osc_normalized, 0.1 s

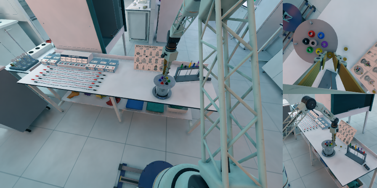R 900 134 204, 0 0 -100, 84 54 0, 27. Base. Camera 55 223 866, 62 11 -78, 18 -98 0

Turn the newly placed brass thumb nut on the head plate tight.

[0.000, 0.000, 0.000, -0.002, 0.001, -0.241, 0.87, 0.000, 0.000, 0.000]
